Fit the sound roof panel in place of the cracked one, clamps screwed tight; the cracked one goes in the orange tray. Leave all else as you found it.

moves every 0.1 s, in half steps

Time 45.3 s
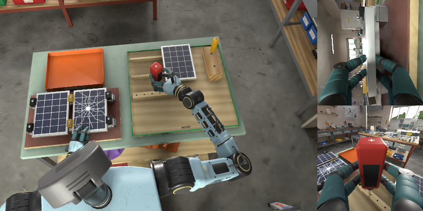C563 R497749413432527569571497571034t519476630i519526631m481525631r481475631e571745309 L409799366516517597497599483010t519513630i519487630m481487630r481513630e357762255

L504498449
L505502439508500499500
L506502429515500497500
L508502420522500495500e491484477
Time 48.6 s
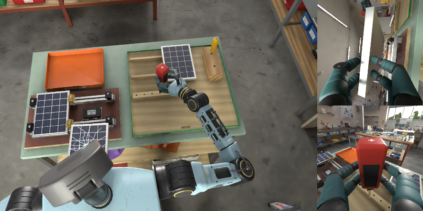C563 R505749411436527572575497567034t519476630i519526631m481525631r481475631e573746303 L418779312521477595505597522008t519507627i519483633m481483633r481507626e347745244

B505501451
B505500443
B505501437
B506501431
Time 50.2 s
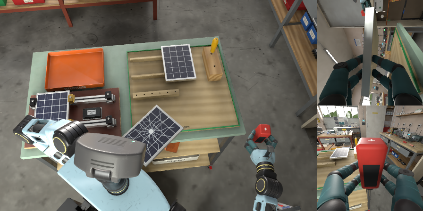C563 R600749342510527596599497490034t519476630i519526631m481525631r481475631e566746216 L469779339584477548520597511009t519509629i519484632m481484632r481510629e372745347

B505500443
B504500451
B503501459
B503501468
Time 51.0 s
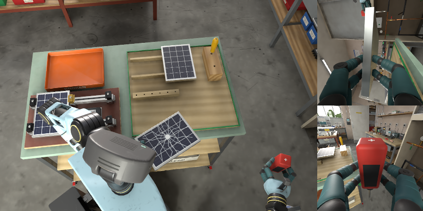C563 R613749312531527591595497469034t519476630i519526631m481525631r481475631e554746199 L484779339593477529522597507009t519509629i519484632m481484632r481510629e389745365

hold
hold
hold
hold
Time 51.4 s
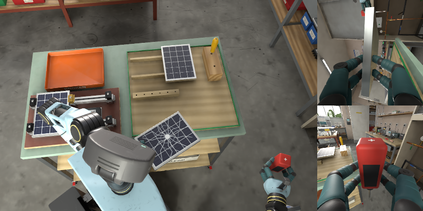C563 R613749313531527591595497469034t519476630i519526631m481525631r481475631e554746199 L484779339593477529522597507009t519509629i519484632m481484632r481510629e389745365

L495492504498490501500
L492486512499478503500
L489480520497466503500
L487478525498458501500
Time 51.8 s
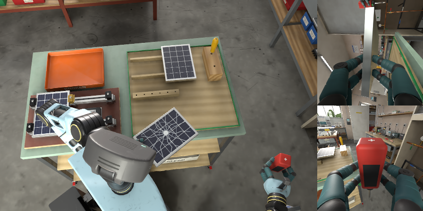C563 R613749313531527591595497469034t519476630i519526631m481525631r481475631e554746199 L483778341590480538518598507009t519509629i519484632m481484632r481510629e388745363

L487476531496454502500
L487476536496452502500
L489474541496452502500
L491474545496452502500
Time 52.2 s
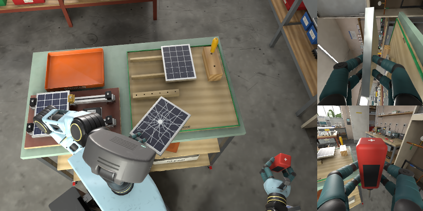C563 R613749313531527591595497469034t519476630i519526631m481525631r481475631e554746199 L481774347578485561513599509009t519509629i519484632m481484632r481510629e387748357

L493474551496452502500
L493476557496452502500
L497476564496454502500
L499474570496454502500
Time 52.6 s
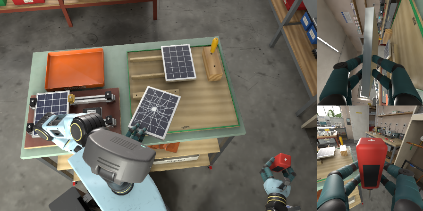C563 R613749313531527591595497469034t519476630i519526631m481525631r481475631e554746199 L480771357559489580508599508009t519509629i519484632m481484632r481510629e387751351

L502474577496454502500e523536473
L505474585496452500500e530542474
L507474595496452500500e541548479
L510474602496452500500
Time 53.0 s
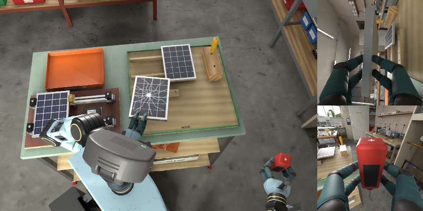C563 R613749313531527591595497469034t519476630i519526631m481525631r481475631e554746199 L481767373532495595503600505009t519509629i519484632m481484632r481510629e391757346

L514474611494454500500
L517474619494454500500
L513474625494456500500
L507476627494454500500
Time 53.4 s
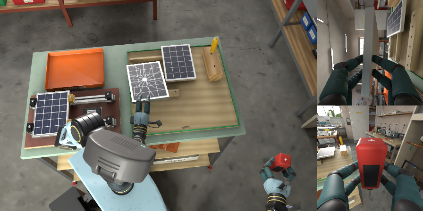C563 R613749313531527591595497469034t519476630i519526631m481525631r481475631e554746199 L483764393506500600501600500009t519509629i519484632m481484632r481510629e402767344

L498478624493454499500e590542519
L487478620495454498500e590534528
L473480613495454498500e578524532
L460482608495454498500e570516533
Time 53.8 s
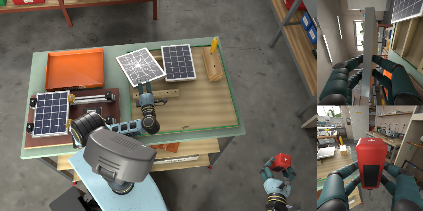C563 R613749313531527591595497469034t519476630i519526631m481525631r481475631e554746199 L480761413479506598502600495009t519510629i519484632m481485632r481510629e416773347

L447486600497454497500
L433488593497454499500
L417492587497452499500e546508511
L405496579499452498500e538506508
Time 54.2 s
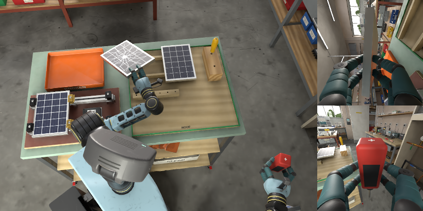C563 R613749313531527591595497469034t519476630i519526631m481525631r481475631e554745199 L469760429454510588505599491009t519510629i519484632m481485632r481510629e425774351

L392498569499454498500
L385500561501456497500
L379502553499458498500
L377502549502458499500
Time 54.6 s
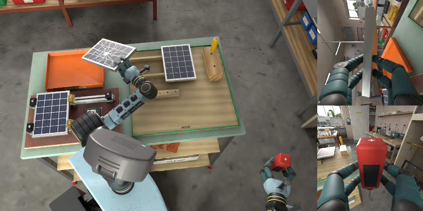C563 R613749313531527591595497469034t519476630i519526631m481525631r481475631e554746199 L450761439433514573510599490009t519510629i519484632m481485632r481510629e428775353

L375502548502460499500
L375502548502460499500e490486534
L374502546500460500500e490482539
L376502545500458500500e493480546
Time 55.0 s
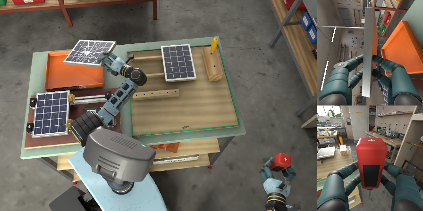C563 R613749313531527591595497469034t519476630i519526631m481525631r481475631e554745199 L429763447419516556513599491009t519510629i519484632m481485632r481510629e427773357

Rt500537479i499447460m499447460r499552461 L374500546500458500500
Ri499447460m499447460r499552461 L375502548500460500500
Ri499447460m499447460r499552460 L378500546500462500500
Ri499447460m499447460r499552460 L386500543501464502500
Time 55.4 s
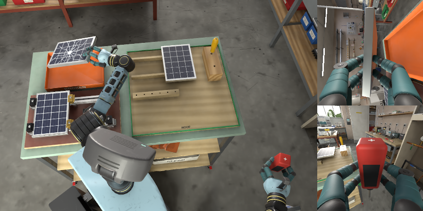C563 R613749313531527591595497469034t519476630i519526631m481525631r481475631e554746199 L409764455408518535517598493009t519510629i519485632m481485632r481510629e427769366

Ri499447460m499447460r499552460 L405498533503470501500
Ri499447460m499447460r499552460 L430498525503478501500
Ri499447460m499447460r499552460 L458494513503488501500t500473484r500459470
Ri499447460m499447460r499552460
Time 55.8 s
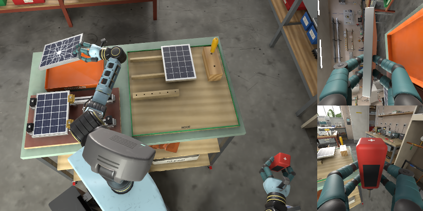C563 R612749313531527591595497469034t519476630i519526631m481525631r481475631e554746199 L397765459405519523519598495009t519510629i519485632m481485632r481511629e428765373

Ri499447460m499447460r499552460 L493492499502498504500
Ri499447460m499447460r499552460
Ri499447460m499447460r499552460
Ri499447460m499447460r499552460
Ri499447460m499447460r499552460 L497506497500500500500
Ri499447460m499447460r499552460 L495522498500500494500e497500499
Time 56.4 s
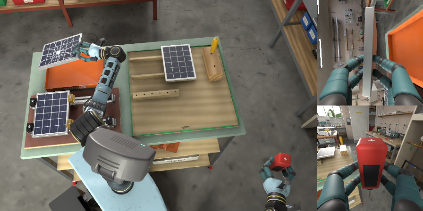C563 R612749313531527591595497469034t519476630i519526631m481525631r481475631e554746199 L397765459405520523519598495009t519510629i519485632m481485631r481511629e428764373

Ri499447460m499447460r499552460 L490542498499500487500e498502496
Ri499447460m499447460r499552460 L488556496497500482500
Ri499447460m499447460r499552460 L488564496495500478500
Ri499447460m499447460r499552460 L492566497495502478500
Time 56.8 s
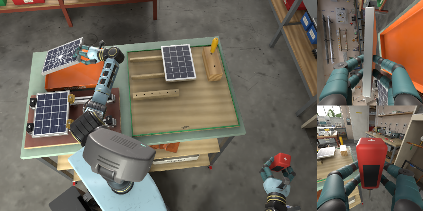C563 R612749313531527591595497469034t519476630i519526631m481525631r481475631e554746199 L395774459407530522529595493009t519510629i519485632m481485631r481511629e428765373

Ri499447460m499447460r499552460 L498566496495500478500
Ri499447460m499447460r499552460 L507566497496500480500
Ri499447460m499447460r499552460 L516566498496500480500
Ri499447460m499447460r499552460 L522564500496500480500
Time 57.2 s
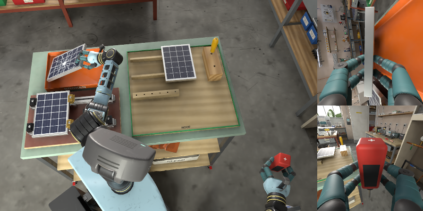C563 R612749313531527591595497469034t519476630i519526631m481525631r481475631e554746199 L396785459412542521541591490009t519511629i519486631m481486631r481512630e431766372

Ri499447460m499447460r499552460 L521562498496500480500t500470483i500548442m500548442r500456466
Ri499447460m499447460r499552460 L519558499496502480500t500467481i500546445m500546445r500453464
Ri499447460m499447460r499552460 L514554498496502480500t500465479i500545447m500544447r500451460
Ri499447460m499447460r499552460 L513550499496502480500t500464478i500544449m500543449r500449458e505496507
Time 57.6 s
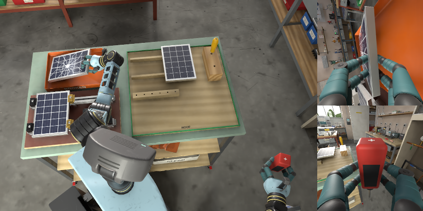C563 R613749313531527591595497469034t519476630i519526631m481525631r481475631e554746199 L399797459418554520553584488009t519516632i519491627m481492627r481517633e434766373

Ri499447460m499447460r499552460 L506544500496500480500t500479491i500529480m500528480r500468484
Ri499447460m499447460r499552460 L502534499496500484500t500499499i500499501m500498501r500499499
Ri499447460m499447460r499552460 L497522499496500486500t500501499i500496502m500496502r500500499
Ri499447460m499447460r499552460 L494510500495500487500t500502499i500494502m500494502r500501498
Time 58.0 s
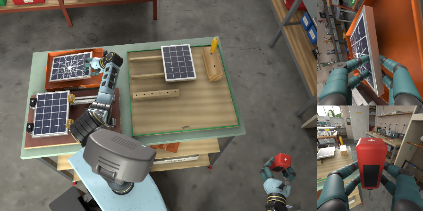C563 R613749313531527591595497469034t519476630i519526631m481525631r481475631e554745199 L401804460423561519559579486014t519520632i519489627m481491627r481523634e434765373

Ri499447460m499447460r499552460 L492504501496500484500t500505499i500489503m500488503r500504498
Ri499447460m499447460r499552460 L489504500495500483500t500505499i500487503m500485503r500503497
Ri499447460m499447460r499552460 L489510500494500474500t500505499i500487502r500501497
Ri499447460m499447460r499552460 L485516500492500464500t500501499i500495501m500494501r500498497e505492513
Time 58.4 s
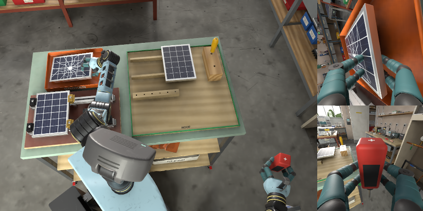C563 R613749313531527591595497469034t519476630i519526631m481525631r481475631e554745199 L399805460429568517567573484032t519525631i519477630m481477630r481528632e434764374

Ri499447460m499447460r499552460 L487518501490500461500t500508500i500490501m500490501r500506498e514488518
Ri499447460m499447460r499552460 L491516499491500463500e521486519
Ri499447460m499447460r499552460 L496510502492500466500i500493500r500506499e521484519
Ri499447460m499447460r499552460 L500506500495500472500m500496500e519482520
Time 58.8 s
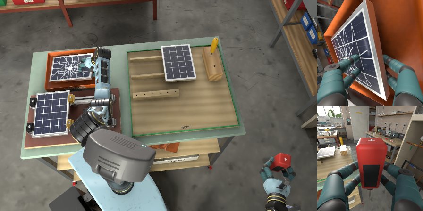C563 R613749313531527591595497469034t519476630i519526631m481525631r481475631e554746199 L398808460445582513580557481046t519531631i519468631m481469631r481533630e436762377

Ri499447460m499447460r499552460 L504504500494500474500
Ri499447460m499447460r499552460 L505504502494500476500t499503500r500503501
Ri499447460m499447460r499552460 L506502504494500476500t499504500e509480522
Ri499447460m499447460r499552460 L505502502495500478500
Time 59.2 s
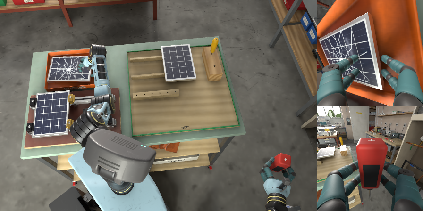C563 R613749313531527591595497469034t519476630i519526631m481525631r481475631e554745199 L399809461457590510587544479049t518532631i519467631m481467631r481535630e438759380

Ri499447460m499447460r499552460 L507492501497502482500r500501501e517484519
Ri499447460m499447460r499552460 L507476501497502488500r500501501e522484517
Ri499447460m499447460r499552460 L506460500r500499501e530484516
Ri499447460m498447460r498552460 L506454498t501499500r500498500e531486511
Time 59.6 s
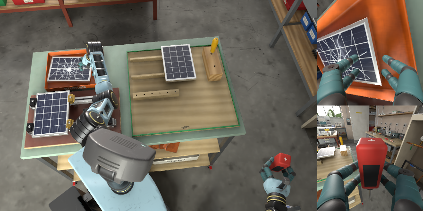C563 R613749313531527591595497469034t519476630i519526631m481525631r481475631e554746199 L401807461465593509591536478051t518534631i519467631m481467631r481535631e441757383

Ri498447460m498447460r498552460 L506460498r500498500
Ri498447460m498447460r498552460 L501474497501498502500
Ri498447460m498447460r498552460 L499488498t500499500
Ri498447460m498447460r498552460
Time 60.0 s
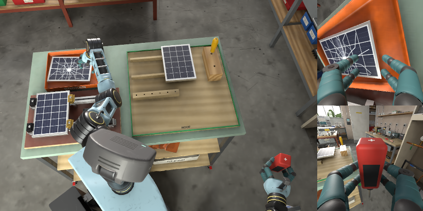C563 R613749313531527591595497469034t519476630i519526631m481525631r481475631e554746199 L402802461465593509591536478050t519534631i519467631m481467631r481534631e444756384

Ri498447460m498447460r498552460
Ri498447460m498447460r498552460
Ri498447460m498447460r498552460
Ri498447460m498447460r498552460
Ri498447460m498447460r498552460
Ri498447460m498447460r498552460 L500498496
Ri498447460m498447460r498552460
Ri498447460m498447460r498552460
